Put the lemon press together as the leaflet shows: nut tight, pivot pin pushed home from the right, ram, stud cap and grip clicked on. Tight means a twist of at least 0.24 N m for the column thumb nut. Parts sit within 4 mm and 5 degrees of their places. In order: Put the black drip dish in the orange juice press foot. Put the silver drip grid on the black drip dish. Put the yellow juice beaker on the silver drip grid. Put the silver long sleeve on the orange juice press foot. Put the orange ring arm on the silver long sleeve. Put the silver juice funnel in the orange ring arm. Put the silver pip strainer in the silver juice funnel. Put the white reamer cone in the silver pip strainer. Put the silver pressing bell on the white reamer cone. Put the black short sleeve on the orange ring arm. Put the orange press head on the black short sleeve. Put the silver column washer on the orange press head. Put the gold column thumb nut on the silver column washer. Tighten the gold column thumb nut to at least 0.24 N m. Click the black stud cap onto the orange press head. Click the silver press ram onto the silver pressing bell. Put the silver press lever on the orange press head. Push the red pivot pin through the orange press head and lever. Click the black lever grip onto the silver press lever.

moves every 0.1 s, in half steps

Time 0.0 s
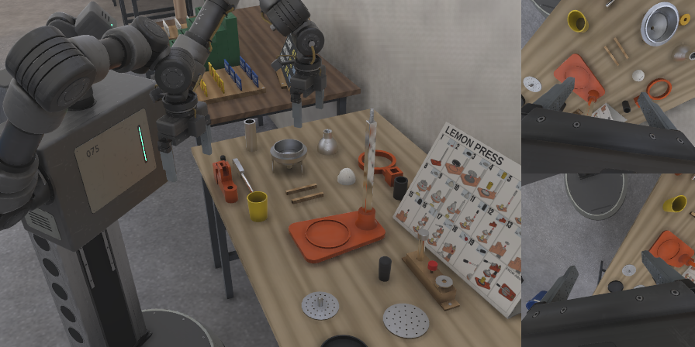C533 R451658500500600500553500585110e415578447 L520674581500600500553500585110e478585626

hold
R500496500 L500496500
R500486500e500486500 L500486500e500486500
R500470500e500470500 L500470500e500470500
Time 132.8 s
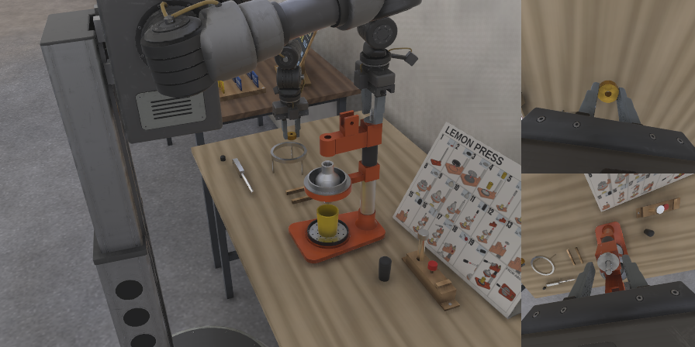C533 R556659549500600500532500405048e548567493 L510731659500600500597500523031e473611659

R505442491500502500500 L521422446
R512436478500508500500e500446476 L528426430500498500500
R525452457500514500497e507454460 L531432423e524464500
R536476439500522500500e517476444 L536432418e535464492
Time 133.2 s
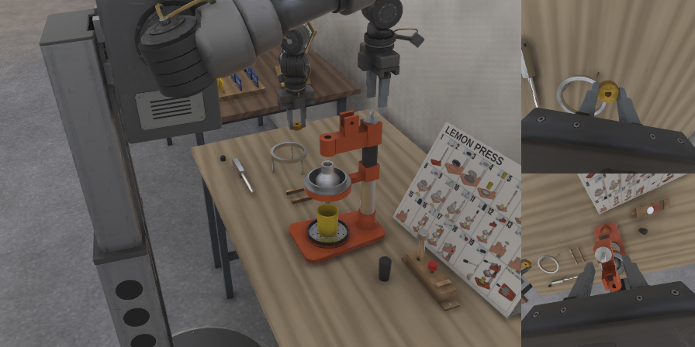C533 R558647545500600500527500404048e549557488 L515716646501600500597499524031e475602662

R541514432500526500500 L532432419500498502500
R538552436500528500500 L533432421
R533578445500528500500 L533434421500498500500
R530588452500528500500 L533434421498498500500
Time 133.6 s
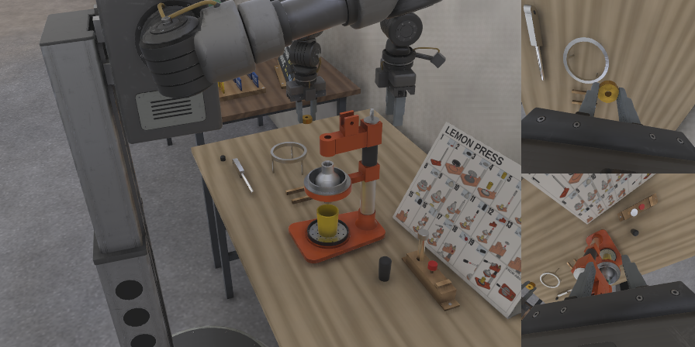C533 R566656532499600500507500400045e554563477 L522701629501600501597499525031e482595659

R528586452500528500500 L533434421
R528588452500530498500 L533432421500498500500e555466466
R528588450500528498500 L533432421e555462464
R528588450500528500500 L533432421500498502500e554462460
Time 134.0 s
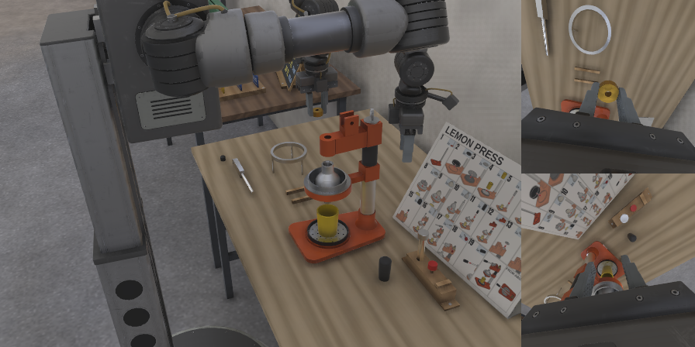C533 R573677521500600500484500401045e557581469 L530686611501600500596499527031e496587650

R528588450500528500500 L533432421e555466454
R528588452500528498500 L533432421500498500500e554458450
R527584455500526498500 L531434421500498500500e555442444
R527580457502526498500 L533432421500498500500e554432438
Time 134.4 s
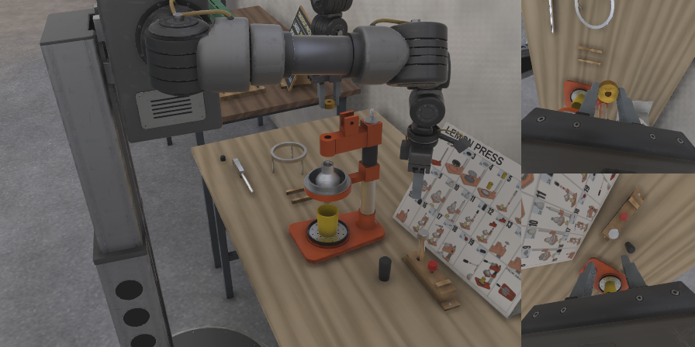C533 R578693512500600499467499406045e556591466 L536673596501600500596499528031e505579642

R522566462502522500500 L531432421e549428432
R516544473500516500500 L533430421500498500500e541432434
R508524486 L532436419e538444428
R502508498500502498500 L532442419498498500500e533440423
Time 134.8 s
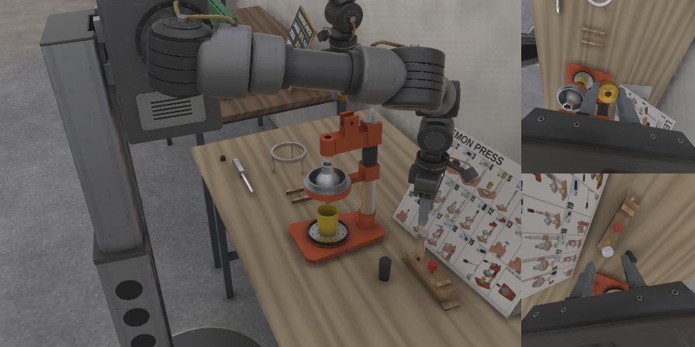C533 R581704506499600500456499410045e555599464 L542659579500600501596500529031e514566627

L534452417498498500500e532448417
L537466410500498500500
L538480406500498500500
L539492410
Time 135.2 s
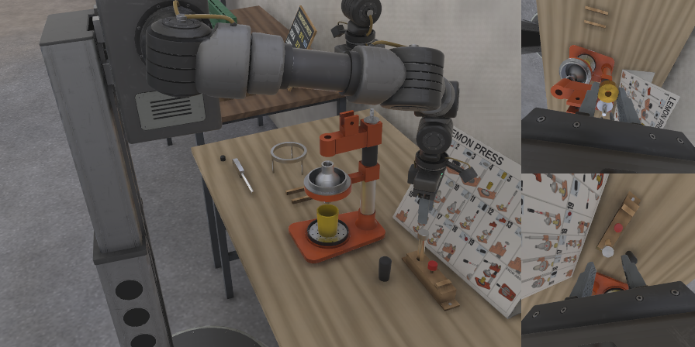C533 R581704506500600500455500410045e555599464 L550652561500600500595500531031e521559609

L531498425
L521500446
L509500472500498498500
L503500491
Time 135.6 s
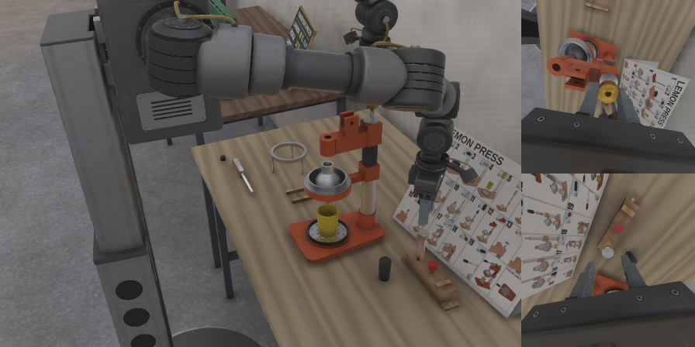C533 R581704506500600500455500410045e555599464 L555652549500600500595500531031e524560597

hold
R500500500
hold
hold
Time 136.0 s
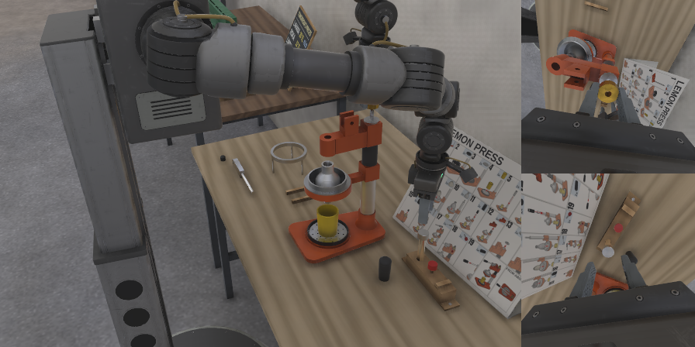C533 R581704506500600500456500410045e555599464 L555652549500600500595500532031e524560597

L500502498500492502500
L502508500500482502500
L502514500500472500500
L500516500500468498500
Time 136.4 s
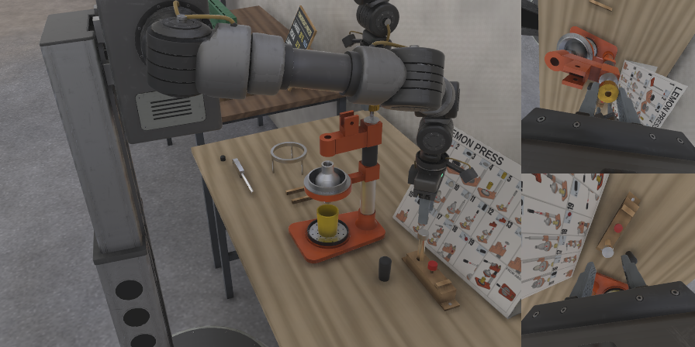C533 R581704506500600500456500410045e555599464 L555653549500600500590500543031e525563596

L498516500500466500500e502512500
L500516500500464500500e501502496
L500516500500464500500e501498494
L500516500500466500500e501504496
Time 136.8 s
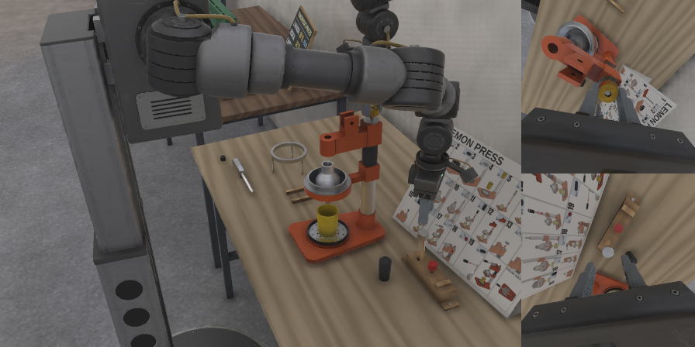C533 R581704506500600500455500410045e555598464 L555657549500600500577500564031e525564596

L500514500500470500500
L500510500500474500500
L500506500500484500500
L500502500
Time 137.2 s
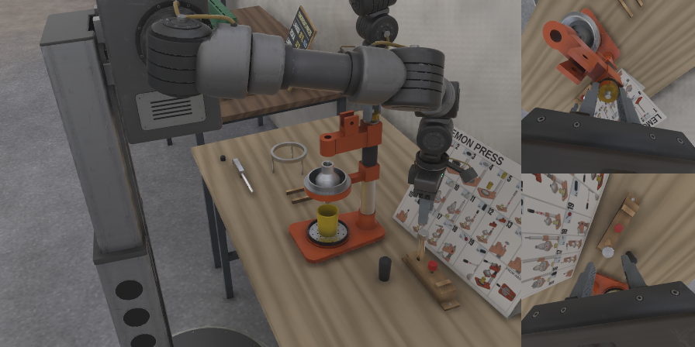C533 R581704506500600500456500410045e555599464 L555659549499600500564500577031e525566596

hold
hold
L500502500500544500500
L500502500500588500500
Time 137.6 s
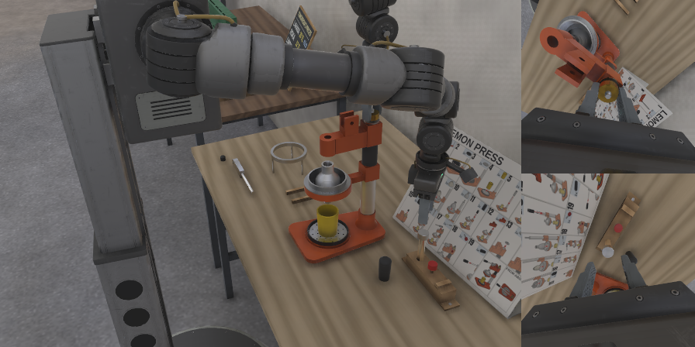C533 R581704506500600500456500410045e555599464 L555659549500600500578500563031e525566595

L500502500498608500500e498474488
L500502500498608500500
L500502500500608500500
L500502500500610500500
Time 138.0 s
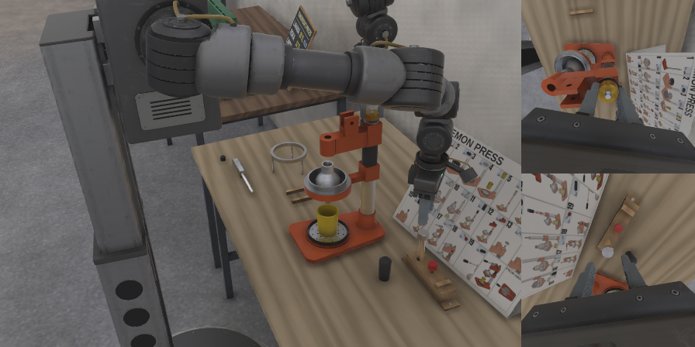C533 R581704506500600500456500410045e555599464 L555659549500600500600500490031e525560593

L500502500498608500500e497476484
L500502500500608500500
L500502500500608500500
L500502500500608500500
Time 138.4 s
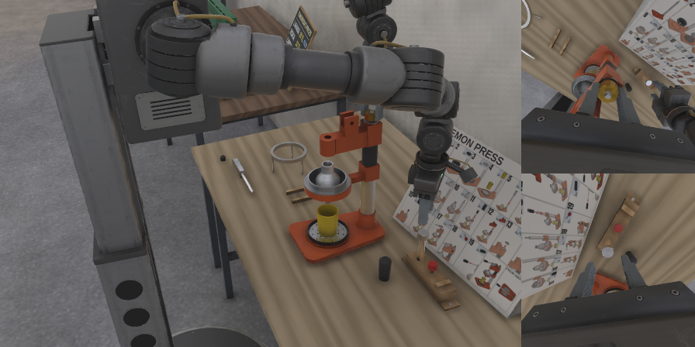C533 R581704506500600500456500410045e555599464 L555659549500600500564500423031e524555590

L500502500500608500500e498490490
L500502500500608500500e500500500
L500502500500608500500
L500502500500610500500e502504500
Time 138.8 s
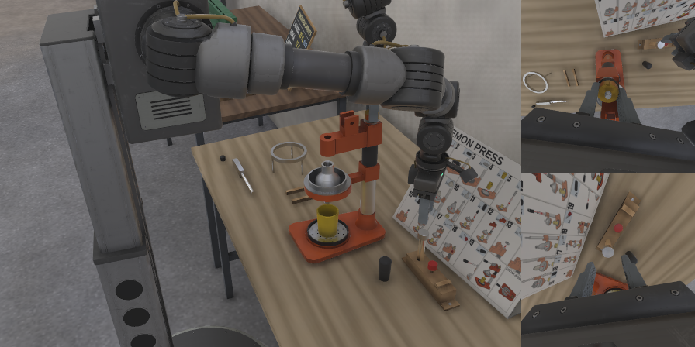C533 R581704506500600500456500410045e555598464 L555659549500600500491500400031e524553589

L500502500500608500500
L500502500500608500500e500504502
L500502500500608500500e500504502
L500502500500608502500e502508500
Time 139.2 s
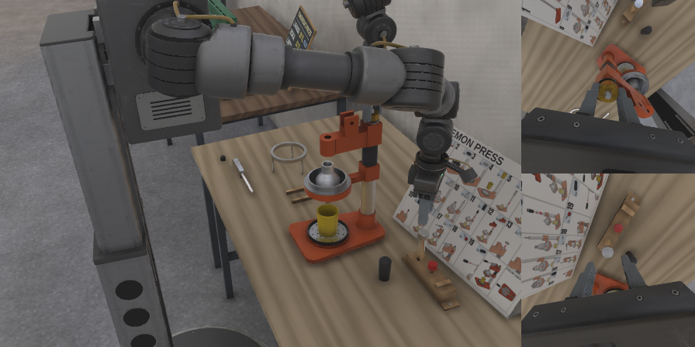C533 R581704506500600500456500410045e555599464 L555659549500600500424500435031e524554589

L500502500500608500500e502504500
L500502500500608500500e500500500
L500502500500608500500e500504502
L500502500500608500500
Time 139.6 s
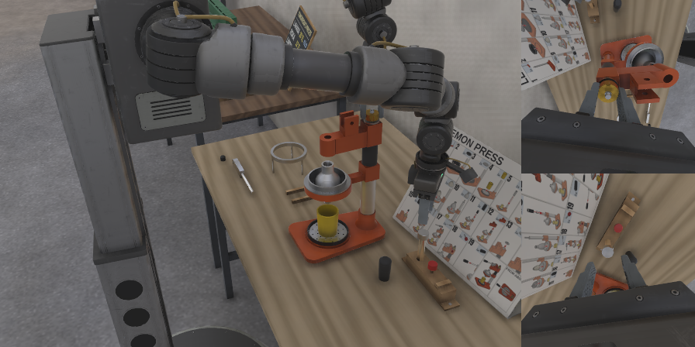C533 R581704506500600500456500410045e555599464 L555660549500600500400500508031e524554589

L500502500500608500500e502504498
L500502500500608500500
L500502500500606500500
L500502500500600500500
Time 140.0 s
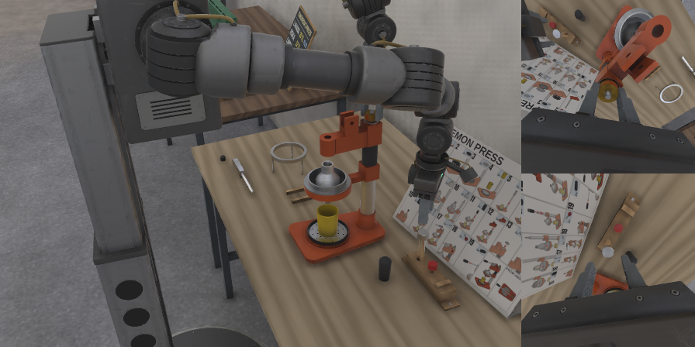C533 R581704506500600500456500410045e555599464 L555660549500600500434500575031e523552588

L500502500500566500500
hold
hold
hold
L500502500500498500510
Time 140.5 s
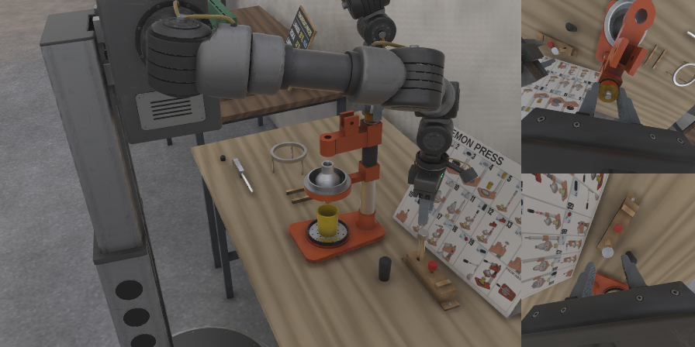C533 R581704506500600500456500410045e555599464 L555660549500600500451500587031e523550586

hold
L500502500
L500500500500500500500
L500500500500476500500
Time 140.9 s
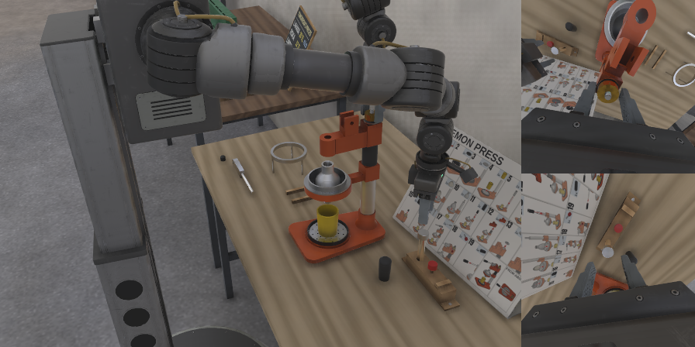C533 R581704506500600500456500410045e555599464 L555660549500600500450500587041e523551586

L500498500500432500500
L500498500500400500500
L500500500500390500500
L500502502500390500500
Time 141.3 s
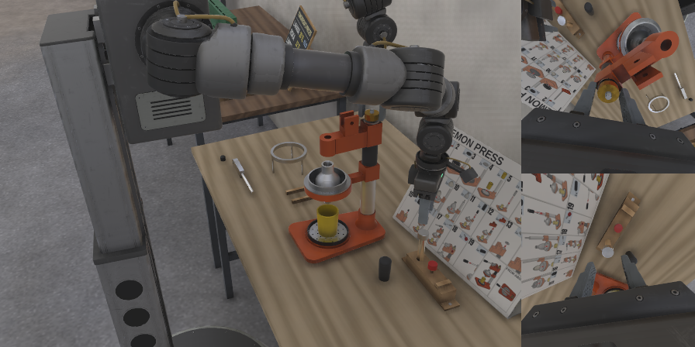C533 R581704506500600500456500410045e555599464 L555660549500600500409500542041e524555590

L500500500500390500500
L500500500500390500500
L500500500500388500500
L498500500502388500500
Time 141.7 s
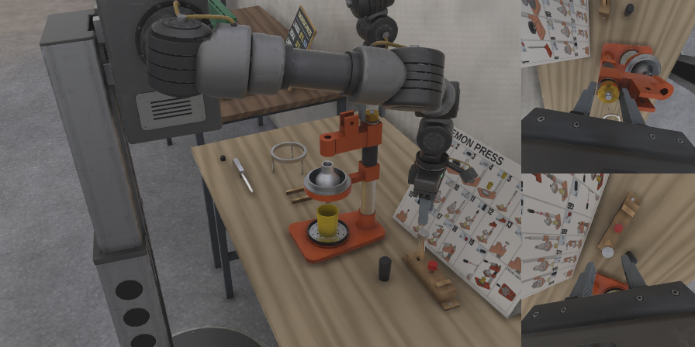C533 R581704506500600500456500410045e555599464 L556660549500600500407500464041e525561594

L498500500502390500500
L500500500500388500500e502520510
L500500500500388500500
L500498498500390500500e501516506
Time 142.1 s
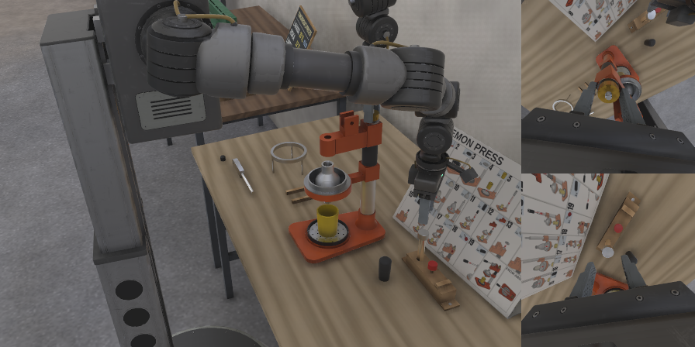C533 R581704506500600500456500410045e555598464 L556660549500600500461500408041e525566596

L498500498500388500500e500508502
L500500500502388500500e500500500
L500500500502388500500e500498500
L500500500500388500500e500498500
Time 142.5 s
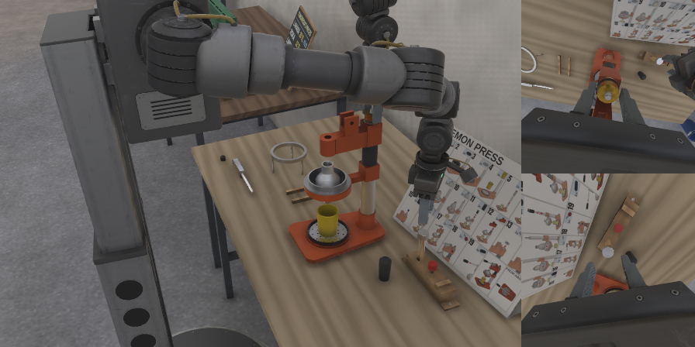C533 R581704506500600500456500410045e555598464 L555660549500600500540500408041e525567596

L500500500500388500500e500496498
L500500502500388500500e500496498
L498500500500388500500e500500500
L498500500500390500500
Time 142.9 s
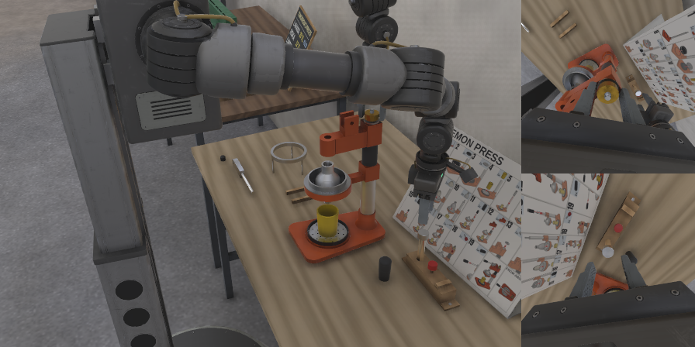C533 R581704506500600500456500410045e555598464 L556660549500600500594500465041e525566596

L500500500500388500500e500506502
L500500500500388500500e500502500
L500498498500388500500e500494498
L500500500500388500500e500500500
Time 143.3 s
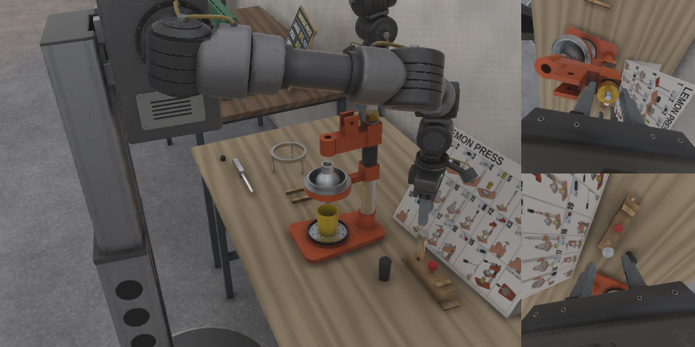C533 R581704506500600500456500410045e555599464 L555660549500600500590500544041e525567596

L500498500500388500500e500494498
L498500500500386500500
L500500500500388500500e501512504
L500500500500412500500
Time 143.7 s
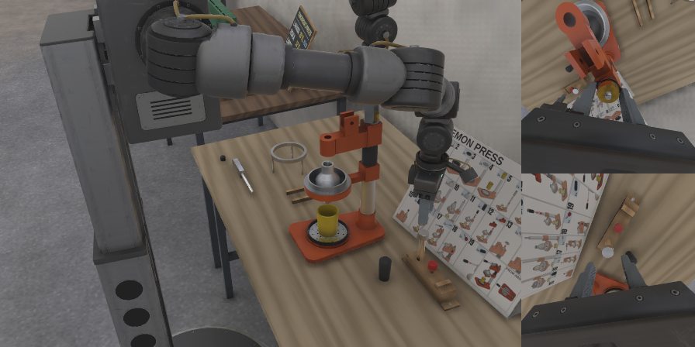C533 R581704506500600500456500410045e555599464 L555660549500600500531500595041e526568597

L500500500500454502500e500498500
hold
L500500500500500500500
L498500500500502500481
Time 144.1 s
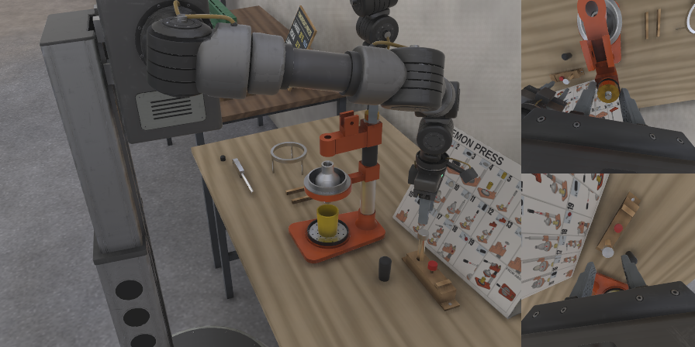C533 R581704506500600500456500410045e555599464 L556660549500600500511500599041e526568597

hold
L500500500500500500500
L500500500
hold
hold
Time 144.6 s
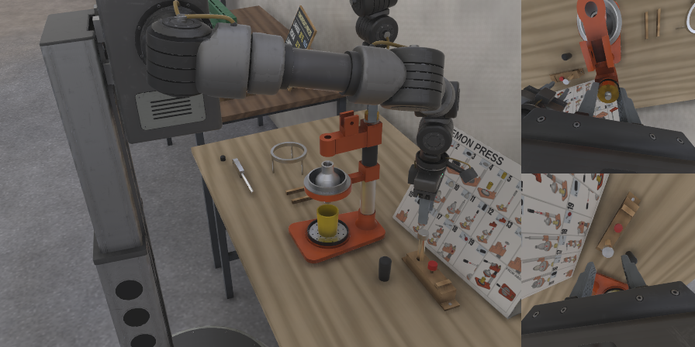C533 R581704506500600500456500410045e555599464 L555660549499600500511500599032e526568597

L500500500500524500500
L500500500500568500500
L500500500500600500500
L500500500500610500500e498472488
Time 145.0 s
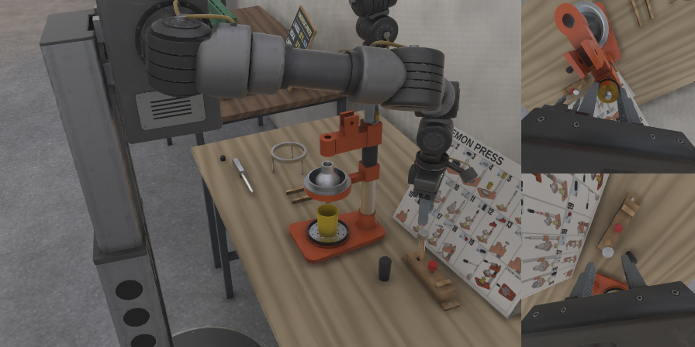C533 R581704506500600500456500410045e555599464 L555660549499600500550500586032e525566596

L500500500500612500500
L500500500500614500500
L500500500500614500500e496470489
L500500500500614500500
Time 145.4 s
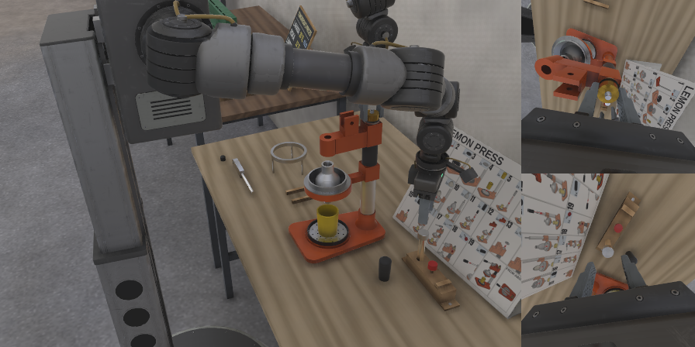C533 R581704506500600500456500410045e555599464 L555660549500600500597500523032e525560593

L500500500500612500500
L500500500500614500500e495472485
L500500500500614500500
L500500500500614500500e497484492
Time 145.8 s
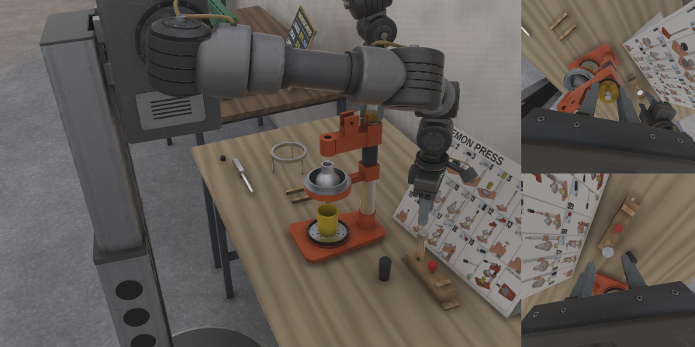C533 R581704506500600500456500410045e555599464 L555660549500600500583500444031e524555589

L500500500500612500500e500498498
L500500500498612500500
L500500500498614500500e500500502
L500500500500612500500e500502502
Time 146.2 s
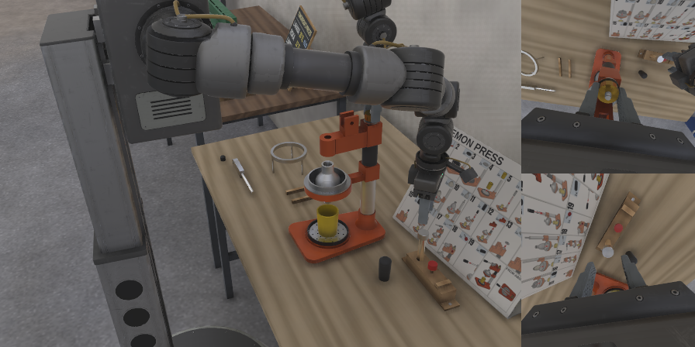C533 R581704506500600500456500410045e555598464 L555660549500600500516500401031e524554589

L500500500500614500500e501504504
L500500500500614500500e500502502
L500500500500614500500e500500500
L500500500500612500500e500502502
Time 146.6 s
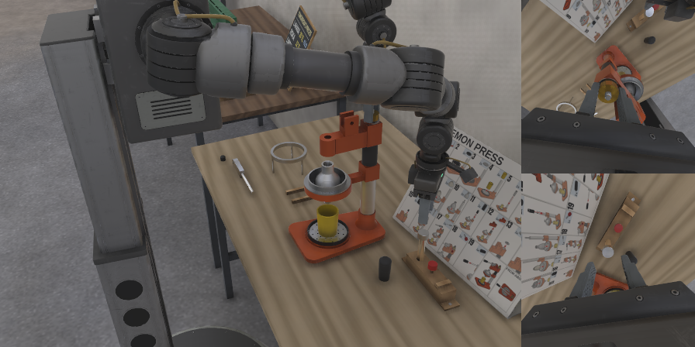C533 R581704506500600500456500410045e555599464 L555660549500600500439500421031e524554589

L500500500500612502500
L500500500500612502500e500502500
L500500500500614500500e501504504
L500500500500614500500e500502502
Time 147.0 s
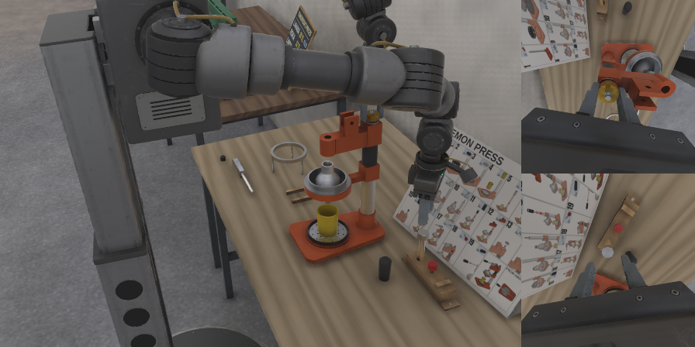C533 R581704506500600500456500410045e555599464 L555660549500600500401500489031e524554589

L500500500500616502500e500500500
L500500500500614502500
L500500500500614502500
L500500500500612500500
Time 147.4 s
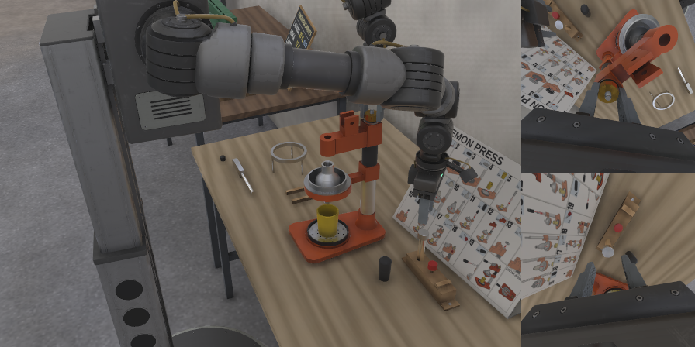C533 R581704506500600500456500410045e555599464 L555660549500600500425500566031e524553588

L500500500500590500500
L500500500500546502500
hold
hold
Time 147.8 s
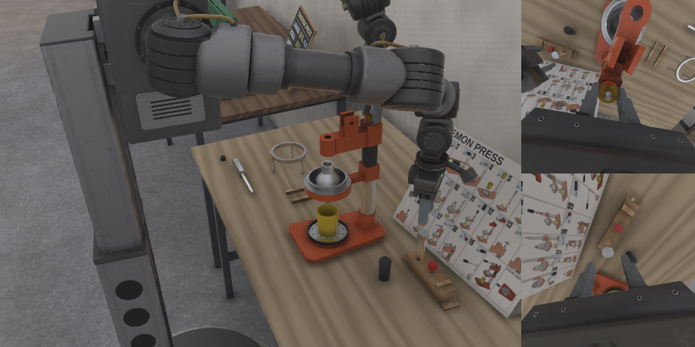C533 R581704506500600500456500410045e555599464 L555660549500600500457500590031e523550585

L500500500500500500500
hold
hold
L500500500500500500510
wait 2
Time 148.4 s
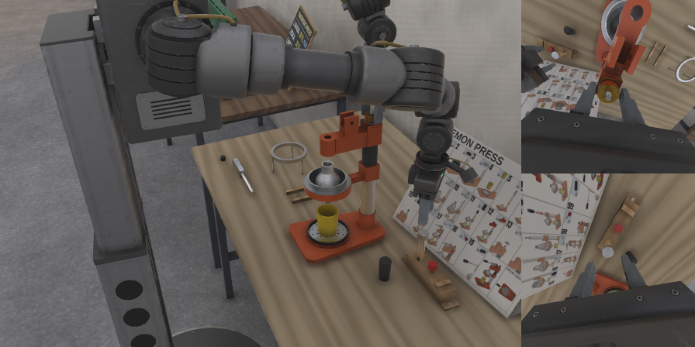C533 R581704506500600500456500410045e555599464 L555660549500600500457500590041e523550586

hold
L498498500500476500500
L498498500500432500500
L500500500500400500500
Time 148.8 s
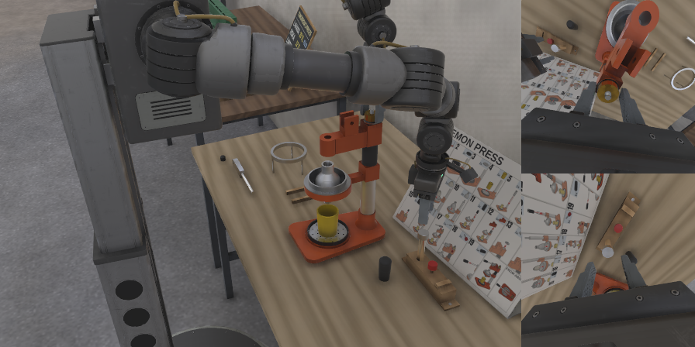C533 R581704506500600500456500410045e555599464 L555660549500600500439500579041e523551587

L500502500500388500500
L500500502502386500500
L500500500502388500500
L500500500500388500500
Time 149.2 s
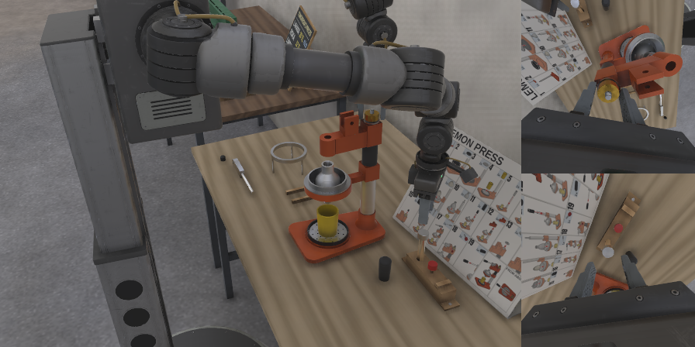C533 R581704506500600500456500410045e555599464 L556660549500600500400500510041e525557591

L498500500500388500500
L498500500500388500500
L500500500500388500500
L500500500500388500500
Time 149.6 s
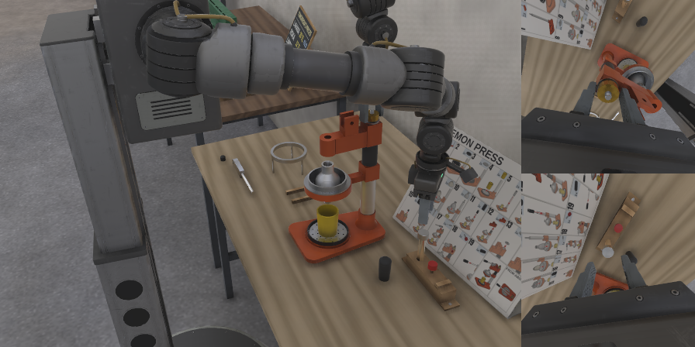C533 R581704506500600500456500410045e555599464 L555660549500600500432500427041e525565596

L500500498502388500500
L500500500502386500500e501520508
L500500500500386500500e500504502
L500500500500388500500
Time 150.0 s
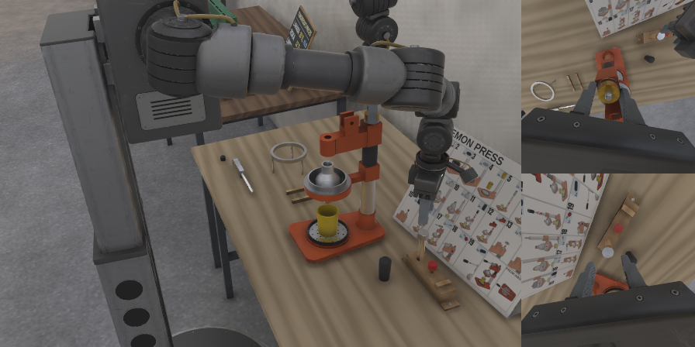C533 R581704506500600500455500410045e555598464 L556660549500600500497500400041e526567596

L500500498500388500500e500496498
L498500500500388500500
L500498500502388500500e500494498
L500500500502386500500e500498500
